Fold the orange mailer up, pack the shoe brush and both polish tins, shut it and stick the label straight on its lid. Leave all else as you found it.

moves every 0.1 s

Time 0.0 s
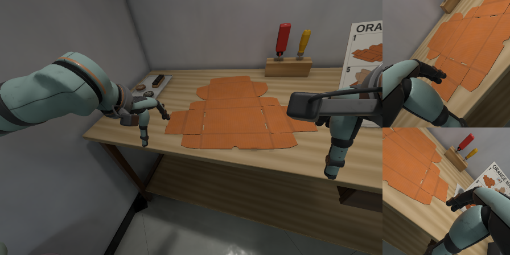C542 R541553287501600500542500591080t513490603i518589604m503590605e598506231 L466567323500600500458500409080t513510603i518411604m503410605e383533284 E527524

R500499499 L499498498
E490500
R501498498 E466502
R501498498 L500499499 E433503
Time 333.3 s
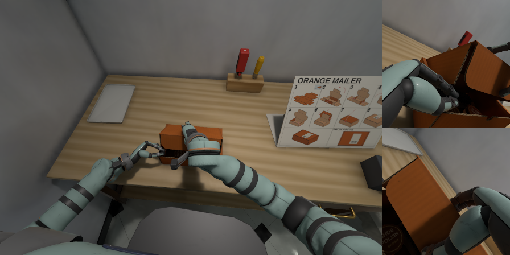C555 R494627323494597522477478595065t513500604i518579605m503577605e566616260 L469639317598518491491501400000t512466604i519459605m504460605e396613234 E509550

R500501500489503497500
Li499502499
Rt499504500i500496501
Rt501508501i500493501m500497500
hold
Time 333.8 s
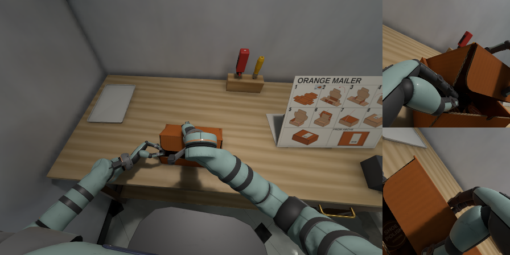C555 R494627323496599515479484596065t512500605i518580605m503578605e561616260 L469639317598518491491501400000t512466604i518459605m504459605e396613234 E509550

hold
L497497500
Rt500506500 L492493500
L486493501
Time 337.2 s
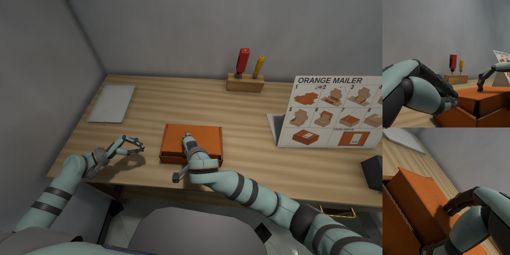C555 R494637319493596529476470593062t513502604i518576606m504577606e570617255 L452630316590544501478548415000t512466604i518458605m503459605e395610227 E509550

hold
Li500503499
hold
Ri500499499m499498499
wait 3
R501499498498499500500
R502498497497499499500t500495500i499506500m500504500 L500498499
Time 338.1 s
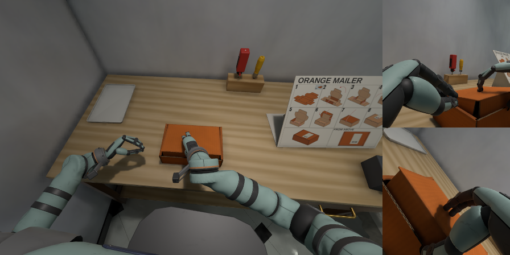C555 R494637318493596528476471593062t513502604i518576605m503577605e570617255 L452630316590544501478548415000t512466604i518458605m503459605e395610227 E509550

R502498497497499499500t500489499i499510500m500511500
R502498497497500499500t500489499i499511499m500513500 L501498499
R502498498497500499500i500508499
R502498498497499499500m501504500
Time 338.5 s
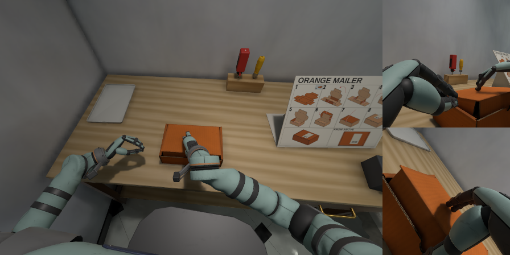C555 R495637317494597523475476594080t513490603i517589604m503589605e569617255 L452630316590544501478548415000t512466604i518458605m503459605e395610227 E509550

R502498497497499499500t500499500i501500500
R502497497497499500500
R502497498497500500500m500499500
R502499498497500499500
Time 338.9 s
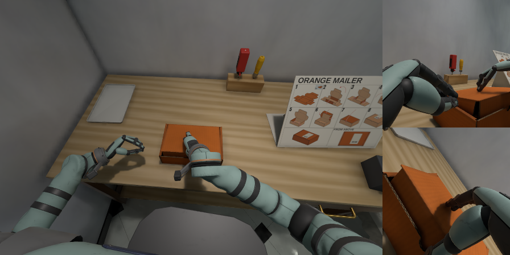C555 R495636317495598518473481595080t513489603i518587605m504590605e569617255 L452630316590544501478548415000t512466604i518458605m503459605e395610227 E509550

R501504498
R501508499i500503499
R501510499
R501511499
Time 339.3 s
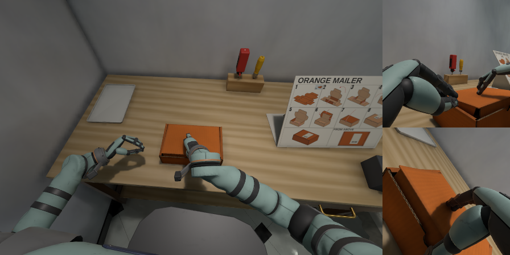C555 R495639316495598517473482595080t513489603i518589604m504590605e569618255 L452630316590544501478548415000t512466604i518458605m503459605e395610227 E509550

R501510500i500502499 Li500502499
R501507500i499500500
hold
Ri500501500
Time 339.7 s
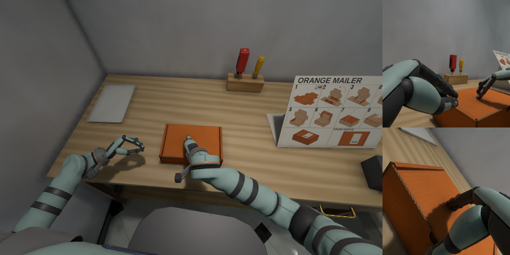C555 R495642317495598518473482595080t513489603i517589604m504590605e570618255 L452630316590544501478548415000t512466604i518458605m503459605e395610227 E509550

Rm500500501
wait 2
R501481500500500500500t500505501i500494501m500493501e499498504
R502463499502500500500t500511501i500489501m500487500e497498505
R507467499509502502500t500512501i500489500e505499499 Li499503499
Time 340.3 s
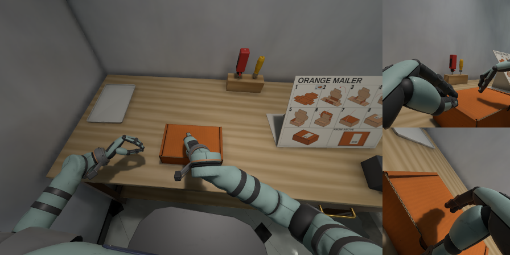C555 R496634316495598519473480594075t513495604i518582606m504583606e569617255 L452630316590544501478548415000t512466604i518458605m503459605e395610227 E509550

R513480499515503503500t500513500i500493499m500489500
R523486500518503503500t500512500i500493499m500488500
R532489502519504504500t500512500i500489500m500488500
R540491503519504504500t500512500i500488500m500488500e544492485 Li500503499
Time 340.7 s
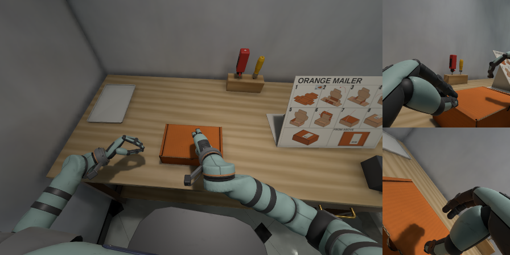C555 R505627318492590543480456588047t513510605i517570605m504568605e580617251 L452630316590544501478548415000t512466604i517458605m503459605e395610227 E509550

R547492505519503503500t500511500i500488500m500490500e549487484
R551494506517503503500i500495500m500495500e549483480
R553495507516503503500t500503500i500495500m500496500e545481477
R554496507515502503500m500499500e540480475
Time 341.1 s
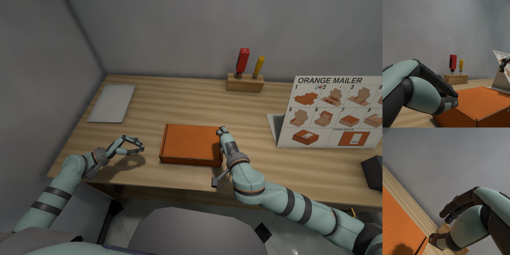C555 R526624321490576565486435574027t513520605i517560606m504559605e601610243 L452630316590544501478548415000t512466604i518458605m503459605e394610227 E509550

R555497507514502503500t500506498i500493499m500496499e535480475
R555498507513503502500t500502500i500498500m500499500e530480475
R555499507512503502500t499500500i500501500e524481476
R555499507512502502500t500498500e520483478
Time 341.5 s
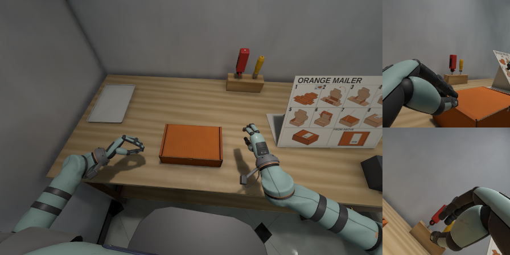C555 R549623325490562578491421561022t513522604i517556605m504557605e614601232 L452630316590544501478548415000t512466604i518458605m503459605e394610227 E509550

R554499507511502502500t500499500e516485482
R553499508510502502500e512487486
R549499507510502501500e509489491 Li500502499
R530499503
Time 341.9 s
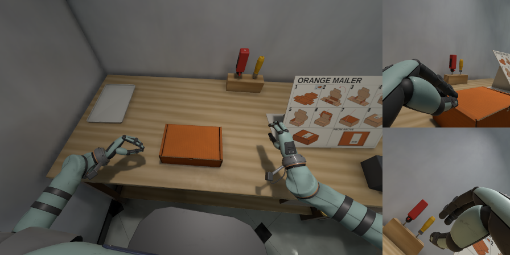C555 R572623329490549587494413548024t513521604i517558605m504557605e620594226 L452630316590544501478548415000t512466604i518458605m503459605e394610227 E509550

R510498501502501501500
hold
hold
hold
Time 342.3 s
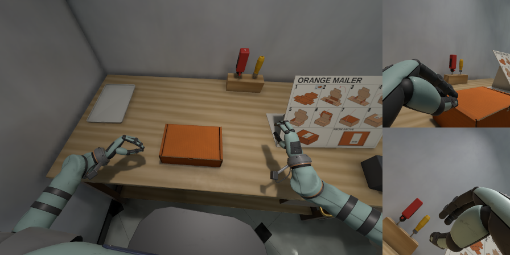C555 R575623330490547588495412547024t513521604i517558605m504557605e620594226 L452630316590544501478548415000t512466604i518458605m503459605e394610227 E509550

hold
B499498499
B497491497
Li499503499 B494481493
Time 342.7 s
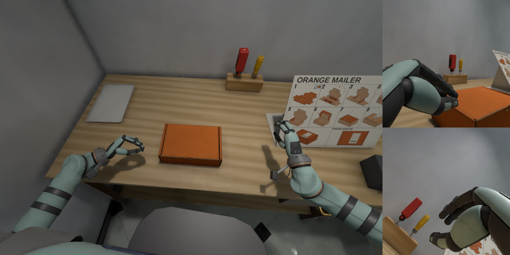C556 R575622329491547588495412547024t513521604i517558605m504557605e622594225 L452630315590544501478547415000t512466604i518458605m503459605e396610226 E509550

B490471489
B486463486
B484455483
Li500503499 B482448480
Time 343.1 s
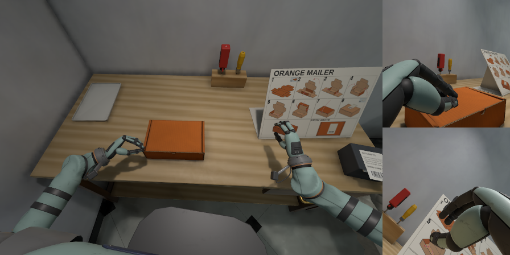C555 R575622329491547588495412547024t513521604i517558605m504557605e621594225 L453630315590544501478548415000t512466604i517458605m503459605e395610226 E509550

B479443479
B478439477
B478438476
B477438476
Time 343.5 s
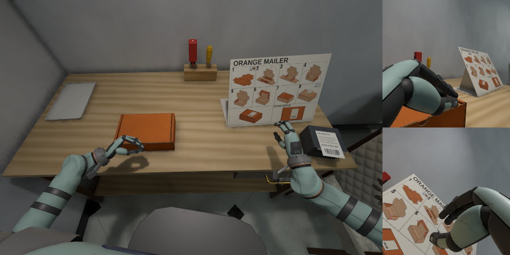C555 R575623329491547588495412547024t513521604i517558605m504557605e620594225 L452630316590544501478548415000t512466604i518458605m503459605e394610226 E509550

R500499499 B477439477
B479441478
B481446480
B483453482
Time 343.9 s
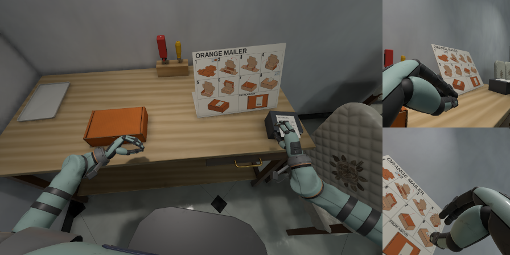C555 R574623330490547588496412547024t513521604i517558605m504557605e619594226 L452630316590544501478548415000t512466604i518458605m503459605e393610227 E509550

B486460485
B489468488
B492478492
Li500502499 B496488495
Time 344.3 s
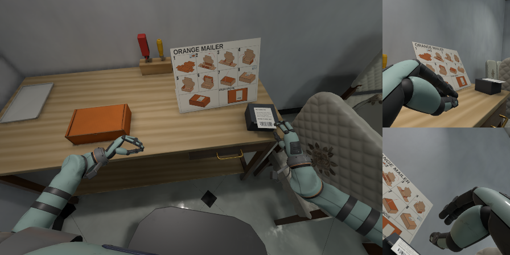C555 R574623330490547588496412547024t513521604i517558605m504557605e619594226 L451630316590544501478548415000t512466604i518458605m503459605e393610227 E509550

R497498501500500499500
hold
hold
hold
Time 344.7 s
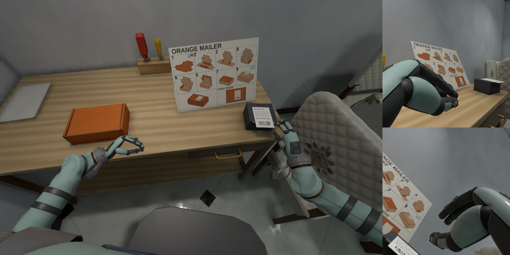C555 R575623330491547588495412547024t513521604i517558605m504557605e621594225 L452630316590544501478547415000t512466604i518458605m503459605e395610226 E509550

hold
E498500
E483497
E454490
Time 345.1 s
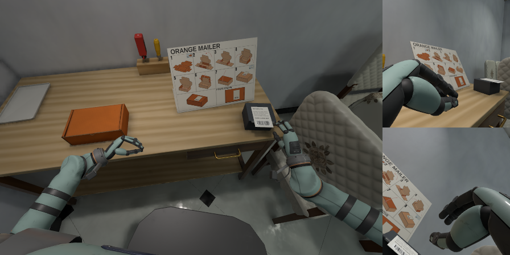C555 R573623331489547588494412547024t513521604i517558605m504557605e620594228 L450630315590544503479548415000t512466604i518458605m503459605e394610225 E508550

Li499503499 E423483
E402479
E401479
E422483
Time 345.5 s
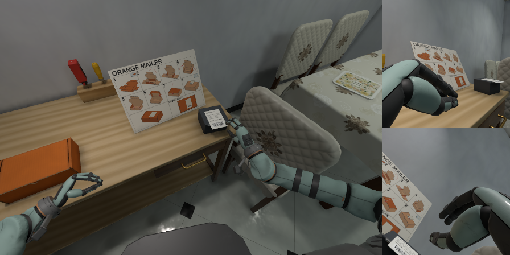C551 R532624349459547578478412542024t513521604i517558605m504557605e613596270 L423632291583544534511548413000t512466604i517458605m503459605e403612187 E487545

Li500503499 E454490
hold
hold
hold
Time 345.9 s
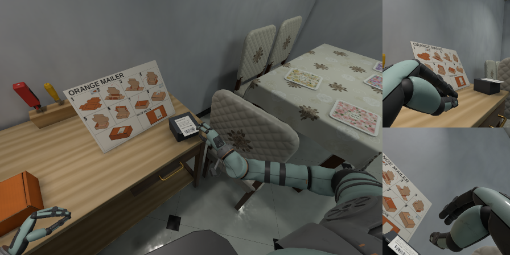C548 R512625353447547570472412538024t513521604i517558605m504557605e605597287 L414633278577544547525548416000t512466604i518458605m503459605e410613172 E478543

hold
hold
hold
R500518502500499500500
R499537507
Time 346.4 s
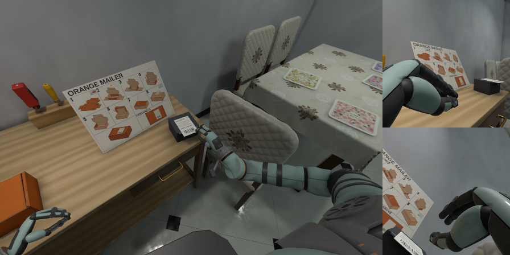C548 R512631354446547570471412537024t513521604i517558605m504557605e603598287 L414633278576544547525548416000t512466604i518458605m503459605e410613172 E478543

R495539514500499500500
R492533518
R494519512500500500500
R498505504
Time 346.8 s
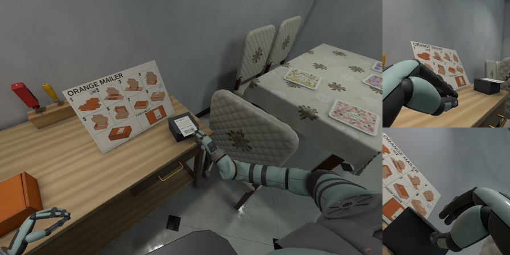C548 R509643359445547570471411537024t513521604i517558605m504557605e594605289 L414633277576544547525547416000t512466604i518458605m503459605e410613171 E478543

Li500502499
hold
hold
hold
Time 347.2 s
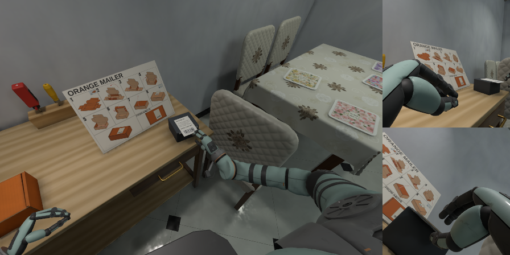C548 R509643360446547570471412537024t513521604i517558605m504557605e594605290 L414633278576544547525548416000t512466604i518458605m503459605e410613171 E478543

L500499500
hold
L500499499
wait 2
R496500507 Li499503499
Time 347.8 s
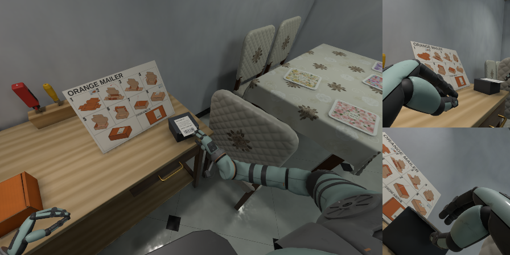C548 R509643360446547570471412537024t513521604i517558605m504557605e594605290 L414633278576544547525548416000t512466604i518458605m503459605e410613172 E478543

R492501514
R492500515
R494498512 Li500503499
R494498511
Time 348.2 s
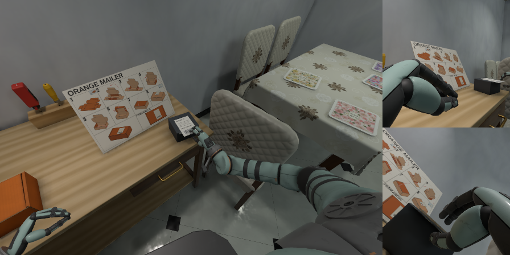C548 R506644366446547570471412537024t513521604i517558605m504557605e589605293 L414633278576544547525548416000t512466604i517458605m503459605e410613171 E478543

R495498510
R497498506
hold
hold
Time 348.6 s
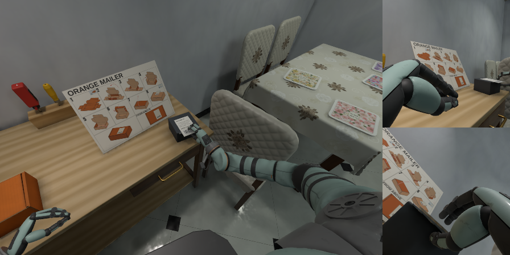C548 R504644369446547570471412537024t513521604i517558605m504557605e587606295 L414633277576544547525548416000t512466604i518458605m503459605e410613171 E478543

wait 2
Rt500502500i500497500m500497500
Rt500504500i500495500m500495500
Rt500504500i500495500m500495500
Rt500504500i500495500m500495500
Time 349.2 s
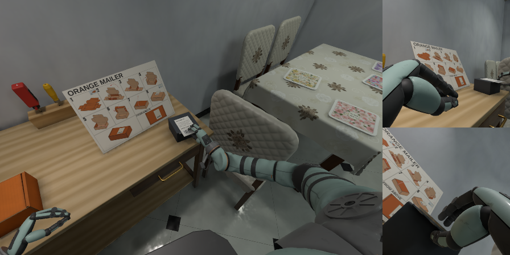C548 R504644369446547570471412537016t513524604i517554605m504553605e587606295 L414633278576544547525548416000t512466604i518458605m503459605e410613171 E478543

Rt500503500i500495500m500495500
Rt500503500i500495500m500495500
Rt500503500i500494500m500495500
Rt500504500i500494500m500494500
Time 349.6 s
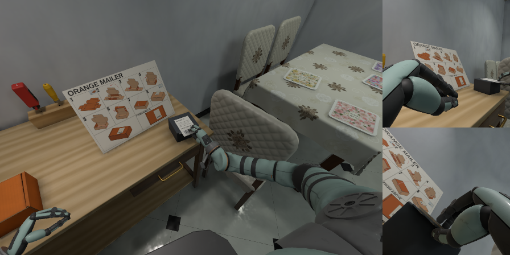C548 R504644369446547570471412537007t513528604i517548606m504547606e587606295 L414633278576544547525548416000t512466604i518458605m503459605e410613171 E478543

Ri500494500m500494500
Rt500504500i500498499m500500499
Rt500504500
Rt500503499i500495498m500496498
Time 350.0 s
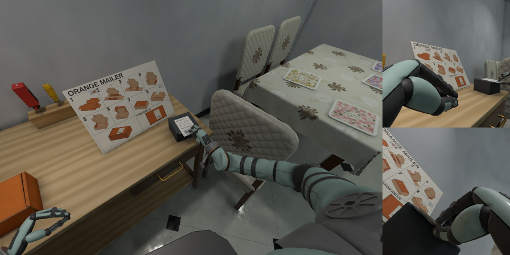C548 R504644369446547570471412537002t513531605i518545606m504546605e587606295 L414633278576544547525548416000t512466604i518458605m503459605e410613172 E478543

Rt501508497i499490497m500493498
Rt501515494i499485495m500491497
Rt502517493i499486494m500491496
hold
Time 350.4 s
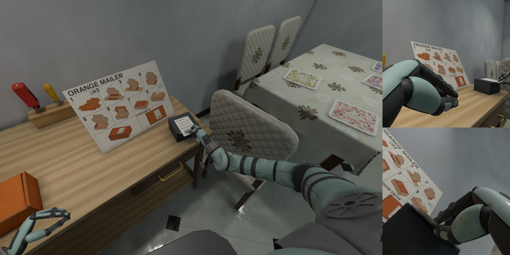C548 R504643369446546570471411537000t513532604i520542606m503544606e587605295 L414633278576544547525548416000t512466604i518458605m503459605e410613172 E478543

R501497499m501492496
R502493498
R502489498
R503484496 Li500502499
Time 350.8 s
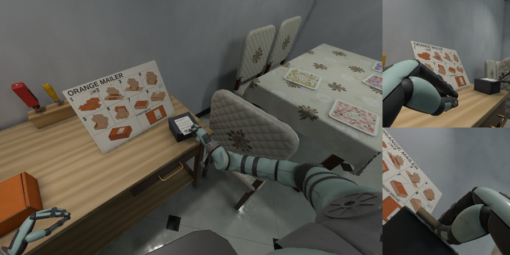C548 R504641369446547570471412537000t512533604i516542605m503541605e588605295 L414633277576544547525547416000t512466604i518458605m503459605e411613171 E478543

R505479493m501495498e514490500
R506474490
R506469489
R507464487
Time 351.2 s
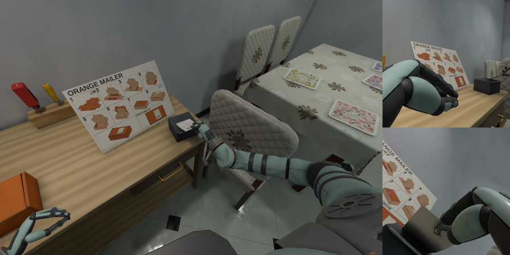C548 R506630365446547570471412537000t513533604i516541605m504541605e595600294 L414633278576544547525548416000t512466604i518458605m503459605e410613172 E478543

R509462484
R509463482
R505476488
R502491495 Li499503499
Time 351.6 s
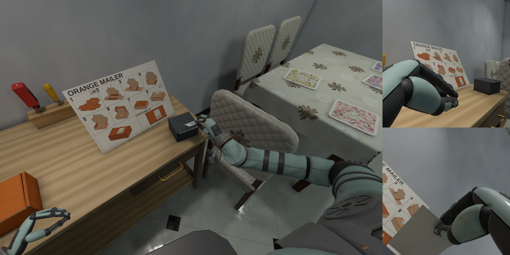C548 R509617359446547570471412537000t513533604i516541605m504541605e604594291 L414633278576544547525548416000t512466604i518458605m503459605e410613172 E478543

Re500497503
R500499500
hold
hold
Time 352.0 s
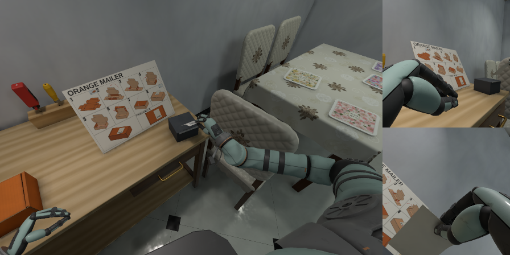C548 R510616359446547570471412537000t513533604i516541605m504541605e604593292 L414633278576544547525548416000t512466604i518458605m503459605e410613171 E478543

B501506502
B502516506
B503528511
B505539515
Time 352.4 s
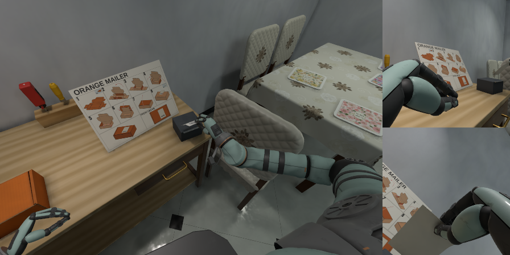C549 R508617359445547570472412537000t513533604i516541605m504541605e601593291 L412632277576545547525548416000t512466604i518458605m503459605e408613171 E478543

B506548518
B507555521
Rt501515493m500496498 B507560523
R501498499 B507563524
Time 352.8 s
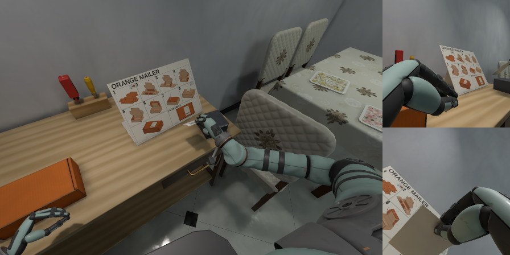C548 R509616359446547570471412537000t513534603i516541605m504541605e604593291 L413633277576544547525547416000t512466604i518458605m503459605e410613171 E478543

B507564524
B508563524
Li500502499 B507560522
B506554520
